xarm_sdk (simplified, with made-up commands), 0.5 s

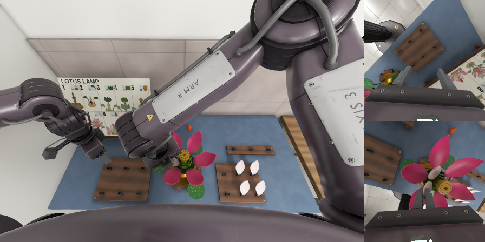R 316 47 221, 9 -18 -98, 44 -87 20, 6. L 345 300 232, 0 0 -100, 73 68 0, 70. Base. Head 0 54. Camera 127 3 740, 58 0 -81, 0 -100 0
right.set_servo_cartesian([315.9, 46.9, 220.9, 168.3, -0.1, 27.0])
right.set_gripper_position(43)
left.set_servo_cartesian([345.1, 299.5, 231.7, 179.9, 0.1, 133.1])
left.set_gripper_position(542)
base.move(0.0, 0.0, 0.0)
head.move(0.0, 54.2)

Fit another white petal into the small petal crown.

right.set_servo_cartesian([316.0, 46.9, 219.3, 168.7, -0.3, 27.0])
right.set_gripper_position(182)
left.set_servo_cartesian([345.4, 299.6, 231.5, 179.9, 0.1, 133.1])
base.move(0.1, 0.0, 0.0)
head.move(0.1, 54.2)
